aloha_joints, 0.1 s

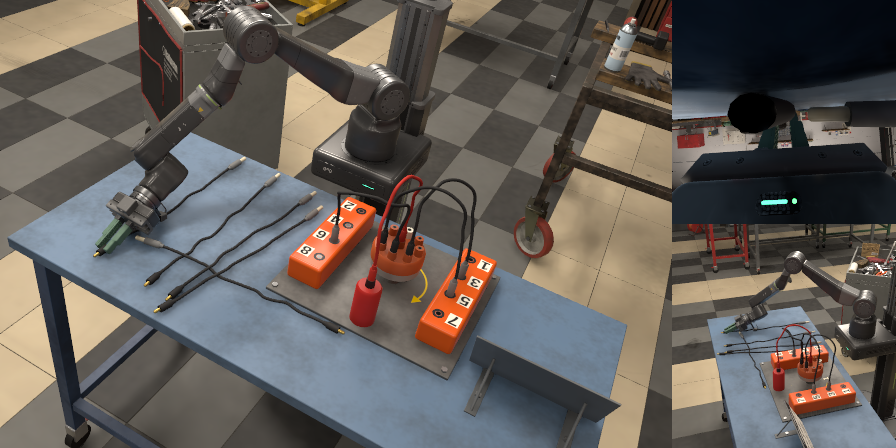R joints 34 71 60 112 30 51, 769 -321 17, 90 -5 -42, 6 100 0, 14. Torso joints 500. Base. Camera 1569 529 1028, -73 -29 -62, -46 88 14
[0.589, 1.231, 1.045, 1.959, 0.517, 0.893, 0.13, 0.500, 0.000, 0.000, 0.000]

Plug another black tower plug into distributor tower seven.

[0.587, 1.218, 1.048, 1.945, 0.511, 0.910, 0.00, 0.500, 0.000, 0.000, 0.000]
